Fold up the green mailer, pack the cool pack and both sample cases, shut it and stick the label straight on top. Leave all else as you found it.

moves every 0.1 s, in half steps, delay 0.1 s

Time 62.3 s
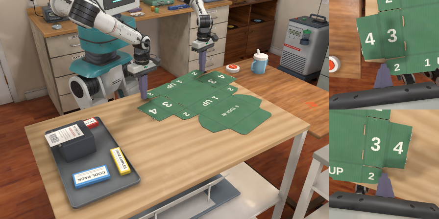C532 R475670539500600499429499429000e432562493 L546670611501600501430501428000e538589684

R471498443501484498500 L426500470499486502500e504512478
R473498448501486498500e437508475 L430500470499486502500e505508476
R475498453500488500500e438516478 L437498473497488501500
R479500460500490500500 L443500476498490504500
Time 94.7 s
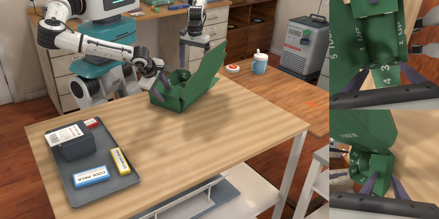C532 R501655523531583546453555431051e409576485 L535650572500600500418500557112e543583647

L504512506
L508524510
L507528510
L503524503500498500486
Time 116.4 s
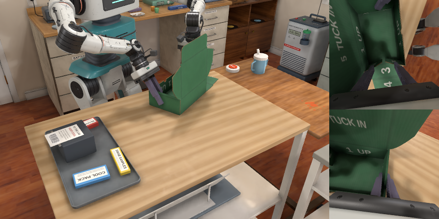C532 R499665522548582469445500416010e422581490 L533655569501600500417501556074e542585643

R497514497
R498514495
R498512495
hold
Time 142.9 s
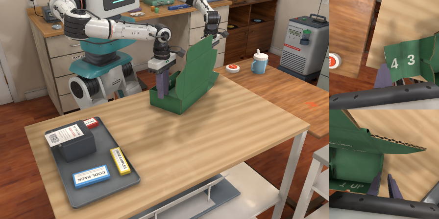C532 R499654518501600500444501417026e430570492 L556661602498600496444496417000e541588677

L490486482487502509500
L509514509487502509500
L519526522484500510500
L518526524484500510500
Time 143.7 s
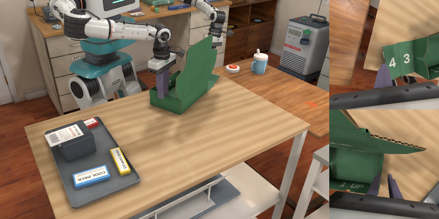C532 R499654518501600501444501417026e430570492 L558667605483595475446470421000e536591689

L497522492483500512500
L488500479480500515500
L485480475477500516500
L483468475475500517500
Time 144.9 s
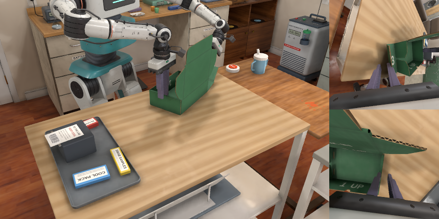C532 R499654517501600500444500417025e430570492 L550662593464575445458434438043e534594690

L471464458515500491500
L469468453512500492500
L464480448
L464494448
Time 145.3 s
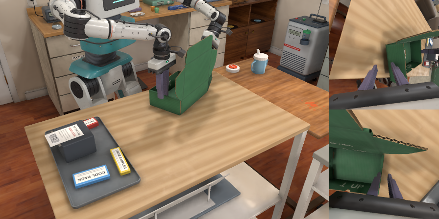C532 R499654517501600500444500417026e430570492 L544653584468582452455442432050e537592684

L468502454
L472504461503502499500
L476510465505502498500e509500467
L478520470511500494500
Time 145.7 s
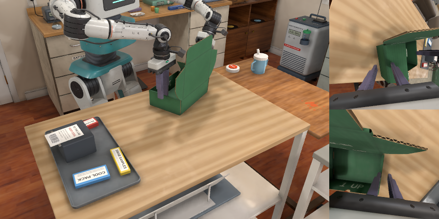C532 R499654517501600500444500417026e430570492 L536653573468582453454443432050e539593677

L480528471523500484500
L479530468534502478500
L486532478535500476497
L497530492532500477500
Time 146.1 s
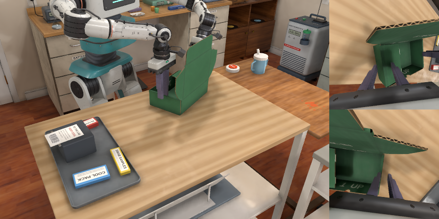C532 R499654517501600500444500417026e430570492 L533657567478592468448462424050e542592662

L502528501529500480500
L504526502526500481490
L506534507529500480500
L509542509529500480496
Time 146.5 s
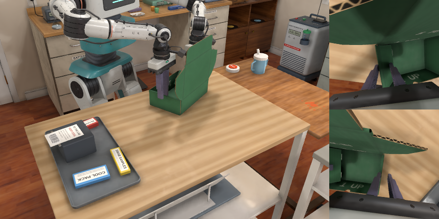C532 R499654517501600500444500417026e430570492 L533664568495600492444491418038e541591648

L511536509523500484497
L509524509513500491466
L506512507503500499500
L506506507494500504500
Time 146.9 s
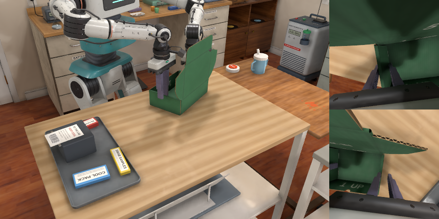C532 R499654517501600500444501417026e430570492 L534668569502600503444503417035e540591641

L508502510
L510498511
L509498509
L504498502
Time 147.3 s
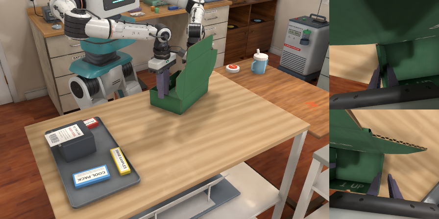C532 R500654518501600500444501417026e430570492 L535668571500600499444500417009e541591646

hold
L501498498
L501498498
hold
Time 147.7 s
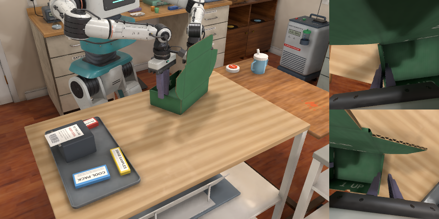C532 R500654518501600501444501417026e430570492 L535668571501600500444501417009e541591645

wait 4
L502500496
hold
hold
L501508498503500497500e501494489
L503516499510500493500
L502518501518498489500
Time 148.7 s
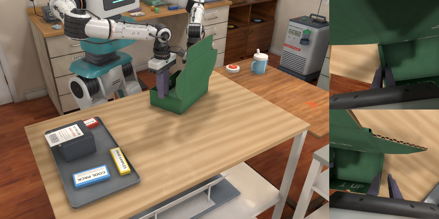C532 R500654518501600500444501417026e430570492 L535668571501600501443502418009e541590644

L501520503525498483500
L502520505532498479500
L501520507532498479500
L501520507525498483500
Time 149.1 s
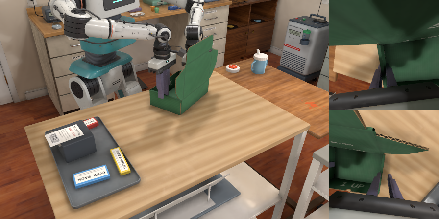C532 R500654518501600500444501417026e430571492 L536668571509599512444515418017e539590636

hold
hold
L498518504513498491508
hold
hold
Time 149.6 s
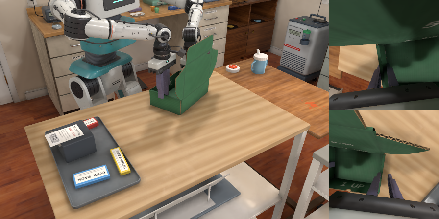C532 R500654518501600500444501417026e430571492 L536668571510598514445518419018e539589635

hold
L501506503509500495500
L500490500494500504500
L501478498484500510500
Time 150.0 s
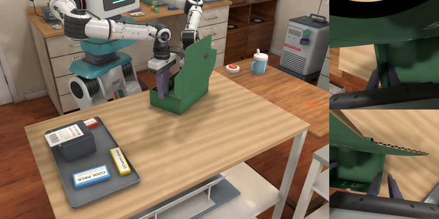C532 R500654518501600501444502417026e430571492 L536669571510599513445517418026e538590634

L500482500488500508500
L500494500
hold
hold
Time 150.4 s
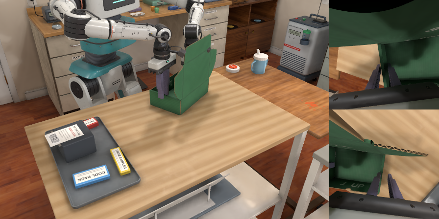C532 R500654518501600501444501417026e430571492 L536667571508599510444512418026e540589639

hold
hold
L502504501
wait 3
L500470496492500507500
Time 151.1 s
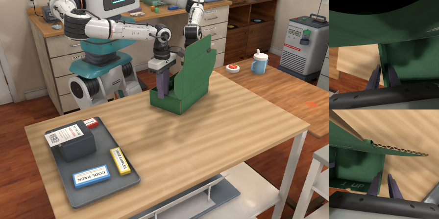C532 R500654518501600501444501417026e430571492 L536667572508599510444512418026e540589639

L498436495486500511500
L501424498487500509500
L503432503490500507500e513468530
L509462509
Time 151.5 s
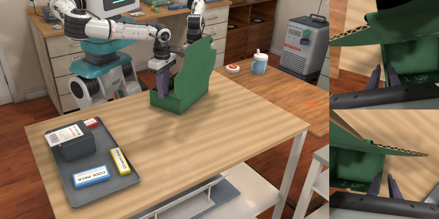C532 R500654518501600501444501417026e430570492 L536652572501600500444501417026e543584646

L512496512
L507520510
L503532503
L501534498
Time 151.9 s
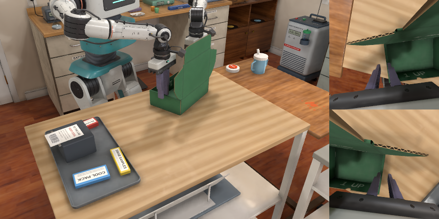C532 R500654518501600501444501417026e430570492 L537653574500600500444500417026e543584649

L503536499
L504536502
L504536502
hold
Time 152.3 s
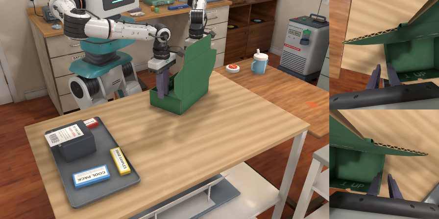C532 R500654518502600500444501417026e430571492 L537654573500600498444499417025e543585649

hold
R499494497 L505504498
R495470491498500504540 L508470497504498502500
R470458460497490501540 L511444509499482517500
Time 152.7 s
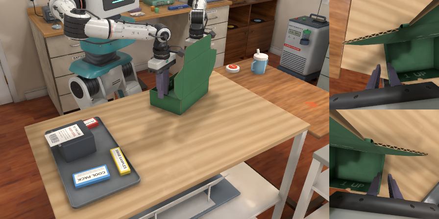C532 R500652517500600500444501417026e429569492 L537653573499600500444499417026e543584648

R433462425497476501540 L510432531493464534500
R424472408497470501540e406482470 L512434541493458543500e506486564
R426478402497470501536e409484478 L514436537493458545500e503486561
R430480398497470501500e414488485 L517434530493458545500
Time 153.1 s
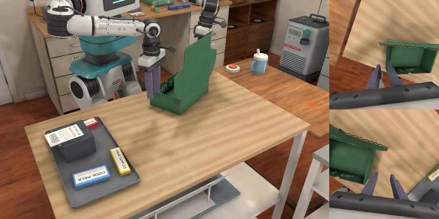C532 R484644498501600498462499408070e410565486 L540636581470595490474482405026e545580661

R434486395497468501500 L518430524494456546500
R438490390497468501500 L521426512494456546500
R441494389497466501500 L524424500493458545500
R444496388497466503500 L528420487493458545500
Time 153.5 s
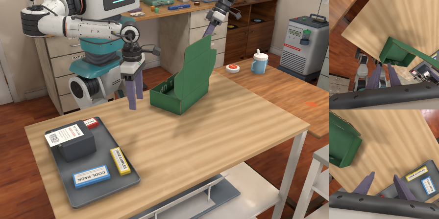C532 R470641474501600498486498401070e395566484 L545620584446579470515474405026e544580668

R446496387495466502500e471496502 L531416477493458545500
R446496387496466500500 L533414471493458545500
R446494387496466500500 L534414469493456545500
R446494387496466500500 L536414470493456545500
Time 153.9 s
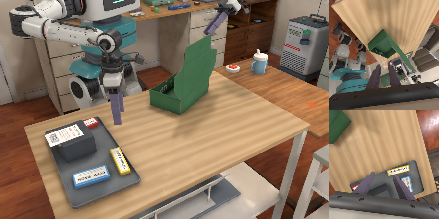C532 R459640452502600496508496400070e389566484 L552603579437558449549480415026e544579667

R446496387496466500500 L539414472493458545500e499492513
R446498387496466500500 L542414471493458545500
R450496393496468500500 L539420472492460541500
R466498429497478501500 L525452485495474526500
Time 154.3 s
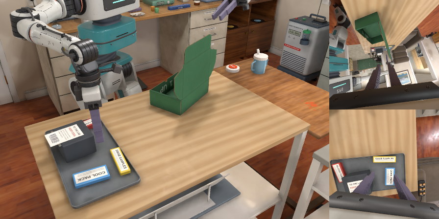C532 R447639427503600495533494406070e394567484 L560583572441533426578498437026e544578670

R487498466497490501500 L506484496
R499500488
L500502500
R501502498497500501500
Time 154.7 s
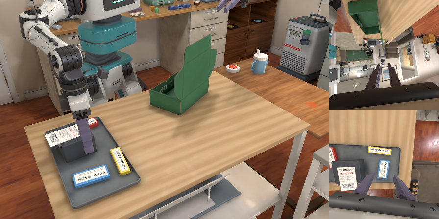C532 R444639420503600495540494409070e397568484 L562579571445528421582503443026e544578671

R501500498
hold
hold
hold
R502498501 L498500499
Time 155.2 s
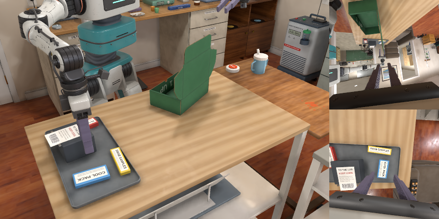C532 R444639419503600493540493409070e397568484 L562579571445528421582503443026e544578671

hold
hold
hold
R500506500 L500504500
R500518500e500510500 L500516500e500516500
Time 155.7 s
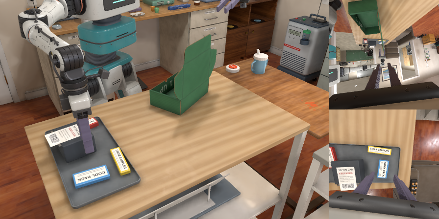C532 R444638419503600493540493409070e397568484 L562579571445528421582503443026e544579671

R500532500e500526500 L500532500e500532500
R500544500e500540500 L500546500e499542502
R500550500e500544500 L500550500e499544502
R500542500e500542500 L500544500e500542500
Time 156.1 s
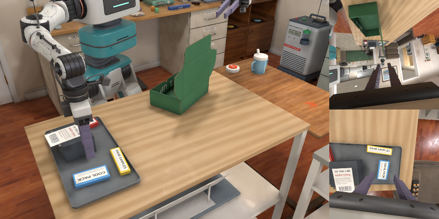C532 R444647419503600494540493409070e397576484 L562587571445528421582503443026e544587671

R500540500e500540500 L500540500e500540500
R500538500e500538500 L500538500e500538500
R500540500e500540500 L500540500e500540500
R500534500e500538500 L500534500e501538498
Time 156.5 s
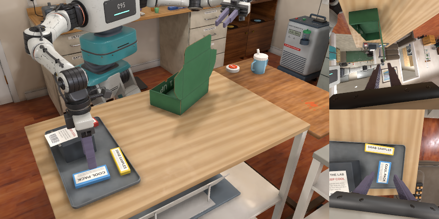C532 R444656419503600494540493409070e397585484 L562597571445528421582503443026e544596671

R500520500e500530500 L500520500e501528498
hold
hold
hold
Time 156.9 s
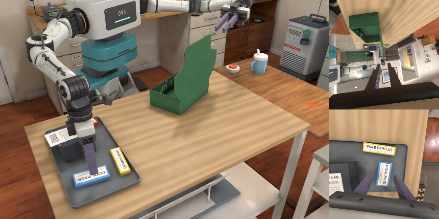C532 R444659419503600494540493409070e397588484 L562600571445528421582503443026e544600671

hold
hold
R495520496
R491538491
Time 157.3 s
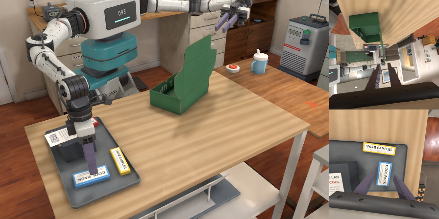C532 R443661419503600493540493409070e397589484 L562600571445528421582503443026e544600671

R494548493
R499548497
R500532500500498500500
R500512500
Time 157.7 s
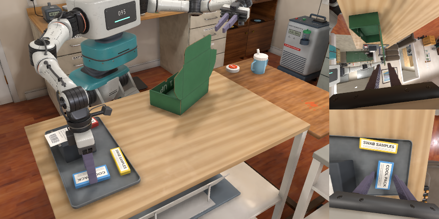C532 R443670418503600494540493409070e399593484 L562600571445528421582503443026e544600671

R500502500500500500500
hold
R500500500500500500485
hold
hold
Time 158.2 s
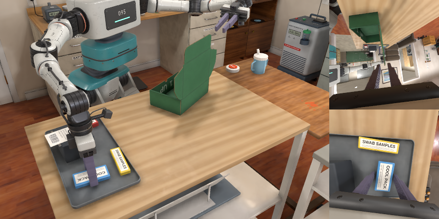C532 R443671418503600494541493409060e399593484 L562600571445528421582503443026e544600671

hold
hold
hold
R500478500
R500454500
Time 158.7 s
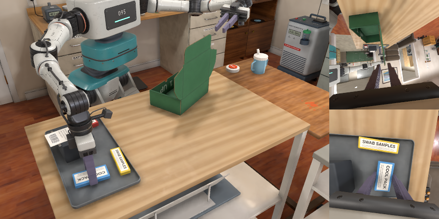C532 R443669418503600494541493409058e399593484 L562600571445528421582503443026e544600671

R500424500
R504406506500502500500
R514408531502512501500e484456501
R529424557502522501500e472460503
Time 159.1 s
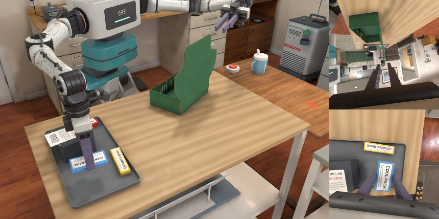C532 R444650421503600494537493407058e396585484 L562600571445528421582503443026e544600671

R541454587503534499500e464480501 L500500500
R551482609504542500500e471492502
R556496618504544500500e484496501
R559500620504546500500e497496501
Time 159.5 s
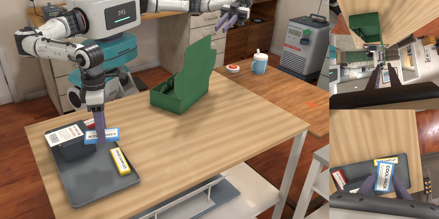C532 R455644443501600494509494401058e389582485 L562600571445528421582503443026e544600671

R559502620507546499500e509498500
R559502620507546499500e522494499
R559504622504546500500e533490500
R561502621504544500500
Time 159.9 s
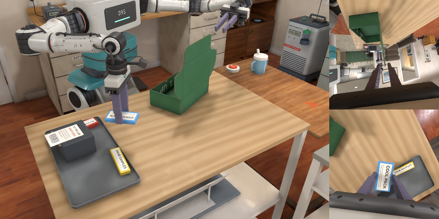C532 R467644470500600496473497404058e393580485 L562600571445528421582503443026e544600671

R564502620505540498500
R565504616505536498500
R566504610504528500500e571488508
R569504604504520500500e577486514
